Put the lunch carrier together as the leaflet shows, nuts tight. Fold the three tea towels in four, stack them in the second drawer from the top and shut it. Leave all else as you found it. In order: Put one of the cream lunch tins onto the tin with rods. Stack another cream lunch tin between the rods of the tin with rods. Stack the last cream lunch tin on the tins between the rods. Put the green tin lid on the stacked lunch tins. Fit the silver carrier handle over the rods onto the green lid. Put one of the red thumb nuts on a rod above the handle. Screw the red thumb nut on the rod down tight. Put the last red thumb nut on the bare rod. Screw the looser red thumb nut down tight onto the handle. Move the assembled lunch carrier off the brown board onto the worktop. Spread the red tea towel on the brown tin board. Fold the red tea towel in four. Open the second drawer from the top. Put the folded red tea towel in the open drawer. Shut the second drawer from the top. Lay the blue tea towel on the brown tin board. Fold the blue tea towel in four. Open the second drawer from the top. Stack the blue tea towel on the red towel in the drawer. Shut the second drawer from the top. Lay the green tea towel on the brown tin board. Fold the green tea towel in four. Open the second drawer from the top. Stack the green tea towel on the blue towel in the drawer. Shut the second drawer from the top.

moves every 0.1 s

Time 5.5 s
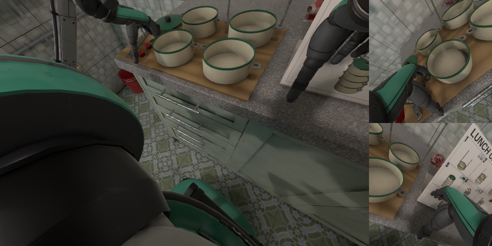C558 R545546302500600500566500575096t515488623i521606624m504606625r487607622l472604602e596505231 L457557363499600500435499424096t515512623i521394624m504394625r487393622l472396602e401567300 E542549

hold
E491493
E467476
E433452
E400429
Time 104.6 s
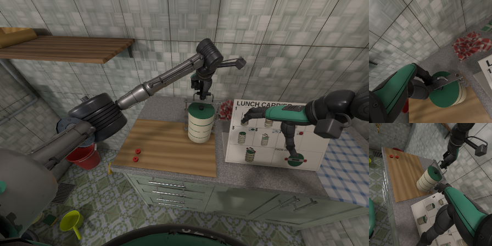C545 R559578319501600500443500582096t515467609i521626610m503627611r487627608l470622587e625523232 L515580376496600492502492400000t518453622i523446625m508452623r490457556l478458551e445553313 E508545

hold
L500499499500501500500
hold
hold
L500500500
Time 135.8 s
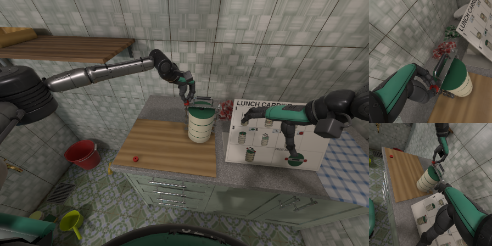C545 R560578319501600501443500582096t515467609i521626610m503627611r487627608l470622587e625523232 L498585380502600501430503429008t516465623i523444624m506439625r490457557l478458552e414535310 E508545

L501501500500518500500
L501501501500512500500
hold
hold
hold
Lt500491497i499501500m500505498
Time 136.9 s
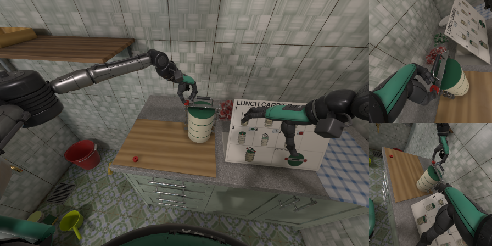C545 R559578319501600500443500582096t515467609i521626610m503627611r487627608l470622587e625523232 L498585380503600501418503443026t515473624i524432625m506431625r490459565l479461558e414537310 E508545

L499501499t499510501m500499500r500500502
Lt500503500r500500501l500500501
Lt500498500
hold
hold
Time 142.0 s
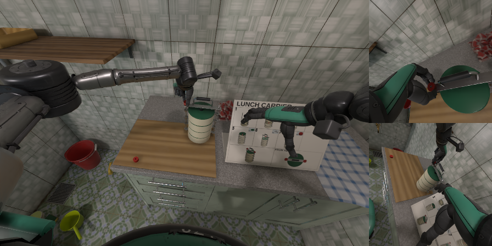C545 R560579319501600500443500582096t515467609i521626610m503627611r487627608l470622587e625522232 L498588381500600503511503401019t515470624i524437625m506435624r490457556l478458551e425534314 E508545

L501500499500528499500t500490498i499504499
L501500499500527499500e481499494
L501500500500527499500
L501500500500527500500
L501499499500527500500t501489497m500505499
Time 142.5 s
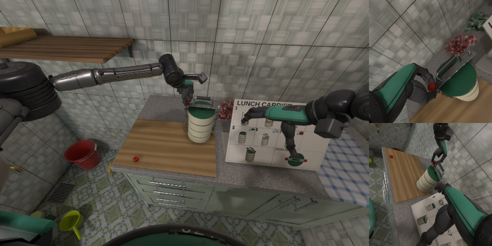C545 R560578319501600501443500582096t515467609i521626610m503627611r487627608l470622587e625522232 L498587380502600502460503408019t515470624i523437625m506435624r490457556l478458551e416534311 E508545

L501500500500528500500t501488496m500506498
L501500500500528499500i499504499
L501500500500526499500i499505499
L500501500501522500500
L501500500501516500500
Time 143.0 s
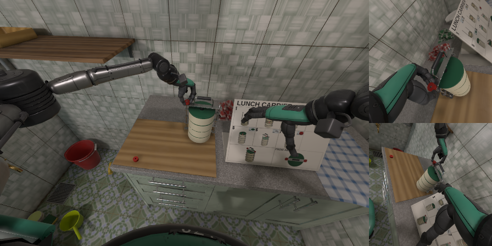C545 R560578319501600501443500582096t515467609i521626610m503627611r487627608l470622587e625522232 L498588380503600501425503434018t515470624i523437625m506436624r490457556l478458551e414537310 E508545

L501500500500509500500e501500500
hold
hold
L501500499
Lt501490498i500503499m500504499
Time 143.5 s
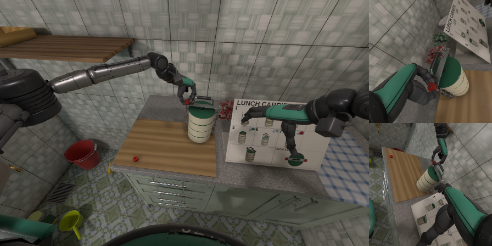C545 R559578319501600501443500582096t515467609i521626610m503627611r487627608l470622587e625522232 L498587380503600501418503443018t515470624i523437625m506436624r490457556l478458551e415536310 E508545

Lt500497500i500501500m500501500
Lt500501500i500499500m500499500
Lt500501500i500498500
Lt500501500i500498500m500498500
Lt501501499i500497500m500498500
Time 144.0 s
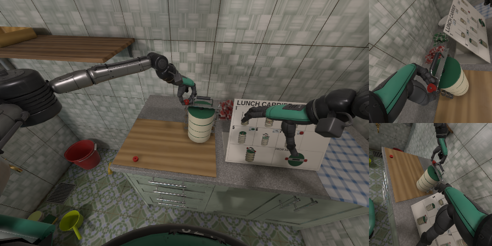C545 R559578319501600500443500582096t515467609i521626610m503627611r487627608l470622587e625522232 L498587380503600501418503443024t514473624i523435625m506434625r490457556l478458551e415536310 E508545

Lm500498500
Lm500499500
L500500500500499500500
L500500500500493500500m500501500
L500500500500485500500
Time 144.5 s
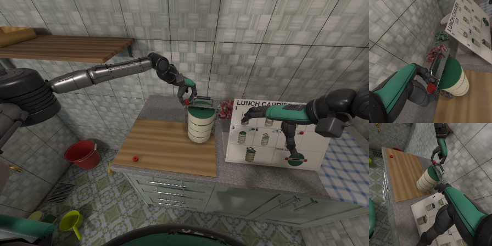C545 R559578319501600500443500582096t515467609i521626610m503627611r487627608l470622587e625522232 L498588380503600501422503437026t515474623i523434625m506433625r490457556l478458551e414536310 E508545

L499499500500476500500i500499500m500501500r500501502l500501501
L499500500500469501500t500501500i500498500m500499500r500502504l500501503
L500500500500466500500t500501501r500501503l500501504
L501500500500465500500m500498501r500503504l501501503
L500500500499465500500r500502503e516494506
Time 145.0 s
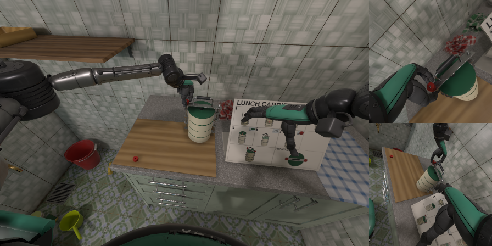C545 R559578319501600501443500582096t515467609i521626610m503627611r487627608l470622587e625522232 L498587380502600503463503407028t515475624i523432625m506432625r490459560l478459554e416533311 E508545

L500499501499465500500r500502503l500500502
L500499501500465501500r500500502l500500502
L500502500500465501500r500500502
L500500500500465500500r500499503l501501503e532499508
L500500500499465500500
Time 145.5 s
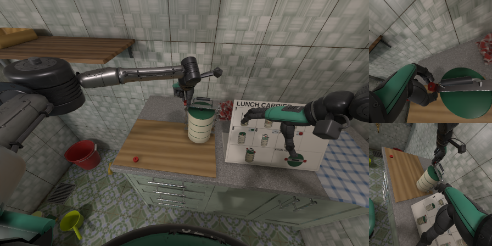C545 R559579319501600500443500582096t515467609i521626610m503627611r487627608l470622587e625522232 L497588381501600504533503406028t515475624i523432625m506431626r490460564l478460558e428532315 E508545

L500500500499465501500
L500500500500466501500r500500501
L500500500500472501500l500501501
L500500500500480500500t500497500i500501501m500503500
L500500500500489500500t500491500i500507501m500509500
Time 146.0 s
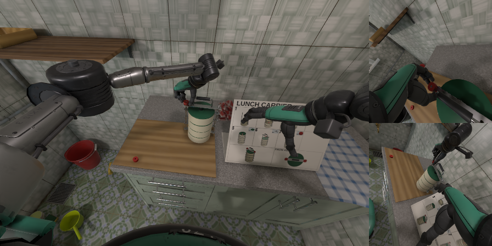C545 R559579319501600501443500582096t515467609i521626610m503627611r487627608l470622587e624522232 L497588380499600503575503433026t515474624i523432626m506433626r490460566l479461560e444534316 E508545

Li500509500e505498500
Lt500494499i500503499m500503499l500500499
Lt501489496i499502498m500504497r500499498l501499498
Lt502482494i499505498m499507496r500500497l501500497
Li499506498l501499497
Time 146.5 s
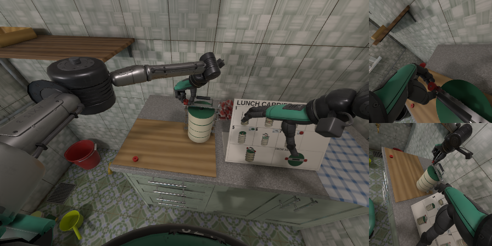C545 R559578319501600501443500582096t515467609i521626610m503627611r487627608l470622587e625522232 L497587380499600503575503434018t515469624i523436625m506436625r491460564l479461557e446533316 E508545

Li499507498m499509497r500500497
L499499500500501500500t500489497i500504499m500507498r500500497l500500498
L499499500500507500500l500500498
L500499500500513500500r500500497l500500498
L500499499500521500500i499504499l500499498
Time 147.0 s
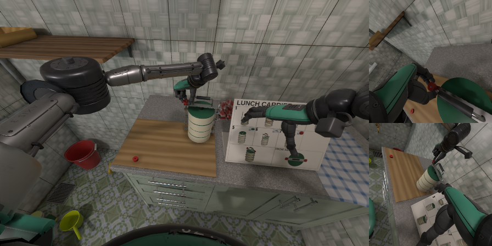C545 R559578319501600501443500582096t515467609i521626610m503627611r487627608l470622587e625522232 L497587381499600503569503427018t515469624i524436625m506436626r491460560l479460554e443533316 E508545

L500500499500527500500
L500500499500530500500r499499498l500499498e469495497
L500499499500531499500
L500499499500531499500m500507497l500499498
L500500499500530500500t500486496i499506499m500508497r500499499
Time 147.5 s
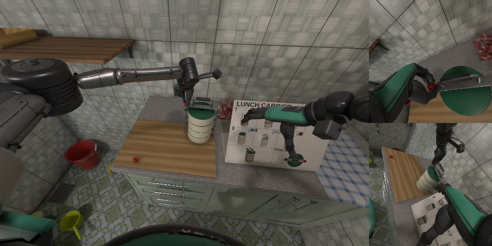C545 R559579319501600500443500582096t515467609i521626610m503627611r487627608l470622587e625522232 L497589380500600503515503401018t515469624i523436625m506436626r490459557l478459552e427533314 E508545

L501499499500530500500e476499494
L501500499500530499500i499506498r500499499
L501500498500530499500t500489497i500504498m500507497r500499499
L501499498500530499500t501488497
L501500499500531500500t500489497r500499499
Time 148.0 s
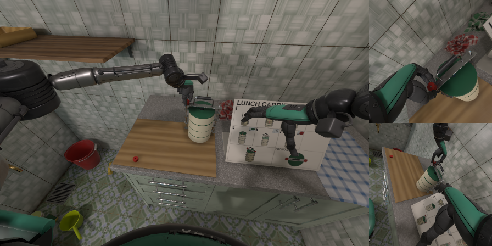C545 R560578319501600501443500582096t515467609i521626610m503627611r487627608l470622587e625522232 L498587380502600502461503408018t515469624i524437625m506436625r490458556l478458551e416533311 E508545

L501500500500531500500i499503499
L501500500500530500500e496504498
L500500499500529500500
L501499500501524499500t501488496
L500500500501518499500
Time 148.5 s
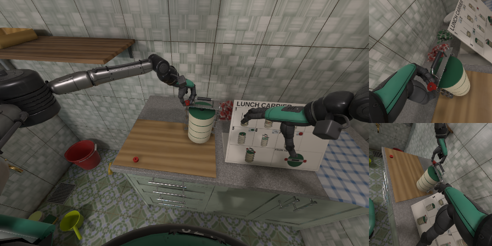C545 R559579319501600500443500582096t515467609i521626610m503627611r487627608l470622587e625522232 L498589380503600501421503438018t514469624i523437625m506436625r490457556l478458551e414536310 E508545

L500500499500510500500
L501500499t501489497
Lt501488497
Lt501486496i500504499m500508497
Lt501489497m500506497
Lt500496499i500501500m500502499
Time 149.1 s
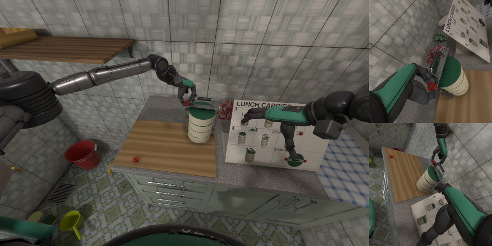C545 R560579319501600500443500582096t515467609i521626610m503627611r487627608l470622587e625522232 L498589380503600501418503443018t514469624i524437625m506436625r490457556l478458551e415537310 E508545

Lt500501500i500499500m500499500
Lt500501500i500498500m500499500
Lt500502500i500497500m500498500
Lt500502500i500497500m500497500
Li500497500
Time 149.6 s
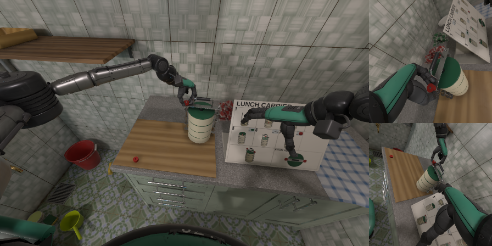C545 R559579319501600501443500582096t515467609i521626610m503627611r487627608l470622587e625522232 L498589380503600501418503443024t514473624i523434625m506433625r490457556l478458551e415538310 E508545

hold
L499499500500499500500
L499500500500493500500
L500500500500485500500m500499500r500500501e496491499
L500500500500476500500t501501500r500503503l501502503
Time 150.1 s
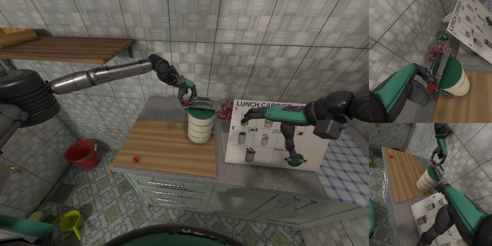C545 R560579319501600501443500582096t515467609i521626610m503627611r487627608l470622587e625522232 L498588380503600501425503434026t514473624i524432625m506432625r490457556l478458551e414535310 E508545

L499500500500469501500t501502500r500502506l500502505
L500498500500466500500r500501504l500501504
L501499500500465500500i500499501r500500503l500501502
L500501500499465500500r500500502l500500502
L500500501499465500500e520494507
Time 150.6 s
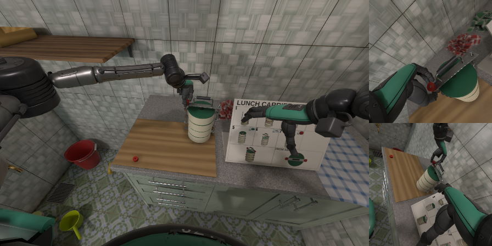C545 R559578319501600501443500582096t515467609i521626610m503627611r487627608l470622587e625522232 L497587380502600503476503403029t515475624i524431626m506431625r490460562l478461556e417531312 E508545

L501500501500465500500r500500502
L501499501500465501500r500500502l501500502
L500500500499465501500r500500502
L500500500499465501500r500500502
L500501500500465501500r500500502l500500502
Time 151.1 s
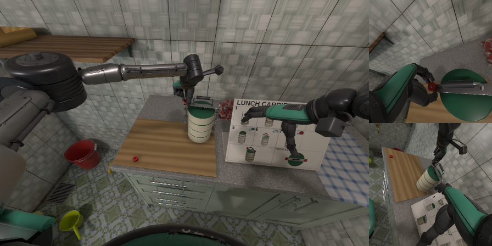C545 R559578319501600501443500582096t515467609i521626610m503627611r487627608l470622587e625522232 L497587380500600503533503406029t515475624i524431626m506431625r490460564l479461558e432531315 E508545

L500500500500466500500e536500503
L500500500500472500500
L500500500500480500500t500498500i500504500m500503500
L500502499499490500500t500492500i500510500m500508500
Lt500495500i500505500m500504500
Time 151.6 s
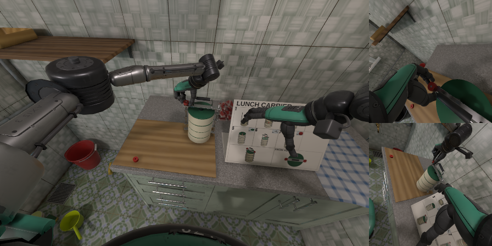C545 R559579319501600500443500582096t515467609i521626610m503627611r487627608l470622587e624522232 L497588380499600503575503433027t515474624i524433626m506432625r490460566l479461560e445533316 E508545

Lt501495499i500502499m500502499r500500499l500500499
L500500499500500501500t501491497i499504497m500503497r500500497l500500497
Lt501485495i499507497m500506497l501500497
L500499500r500500497
Li499508498m500508498r500500497l501499498
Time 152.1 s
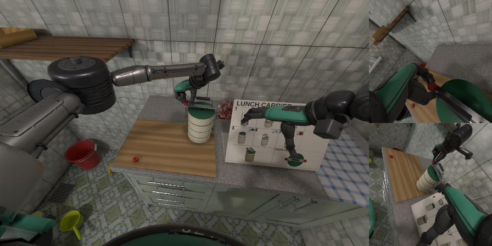C545 R559579319501600500443500582096t515467609i521626610m503627611r487627608l470622587e625522232 L497588380498600502575503434018t515469623i524437625m506435624r490460563l479461557e446533316 E508545

L499499500500501499500l501500498
L499499500500506499500t501487496r500500497l500500498
L500499500500513500500t501486496r500500497l500500498
L500499499500521500500
L500499499500527500500r500499497l500499498
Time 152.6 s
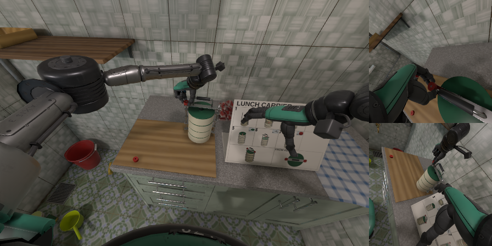C545 R559579319501600500443500582096t515467609i521626610m503627611r487627608l470622587e625522232 L497588380499600503562503422017t516469624i524437625m507436625r491460559l479460554e440532316 E508545

L500499499500530499500
L501499499500531499500e469495496
L501499498501531499500r499499499l500499498
L501499498501530500500
L501499499500530500500
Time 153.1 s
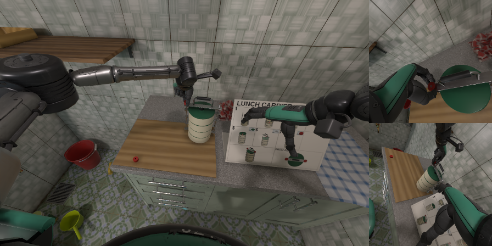C545 R560578319501600500443500582096t515467609i521626610m503627611r487627608l470622587e625522232 L498588380500600503510503401017t516469624i524437625m507436625r490458557l478459551e425531314 E508545

L501500499500530499500r500499499
L501500499500530499500e479501493
L500500499500530500500
L501500499500531500500
L501500499500531499500
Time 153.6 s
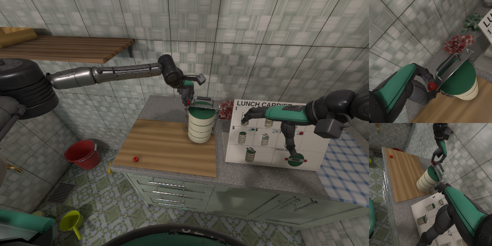C545 R560578319501600500443500582096t515467609i521626610m503627611r487627608l470622587e625522232 L498588380502600502455503411017t515469624i524438625m507436625r490458556l478458551e415532311 E508545

L500500499500530499500
L500500499500529500500
L501500500501524500500
L501499500501518500500
L501499499500510500500e501501500
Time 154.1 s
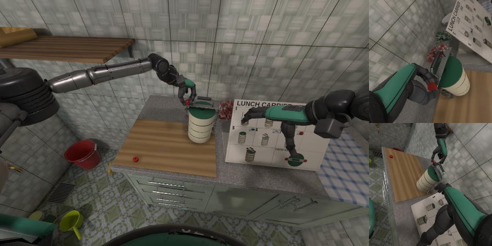C545 R560578319501600501443500582096t515467609i521626610m503627611r487627608l470622587e625522232 L498588380503600502421503438017t515469624i524438625m507436625r490458556l478458551e414536310 E508545

hold
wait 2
Lt500489497i499505499m499506498
Lt500496499i500502499m500502499
Lt500501500i500499500m500499500
Lt500501500
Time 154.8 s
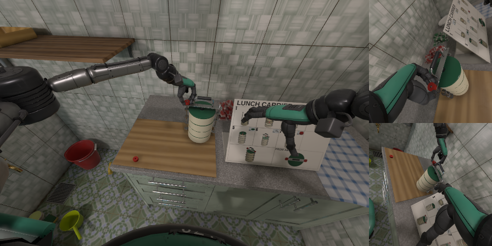C545 R560578319501600501443500582096t515467609i521626610m503627611r487627608l470622587e625522232 L498588380503600501418503443019t515470624i524438625m506435625r490458556l478458551e414535310 E508545

Lt500501500i500497500m500498500
Lt501501500i500497500m500497500
L500500500t501502500i500496500m500497500
hold
Li500499500
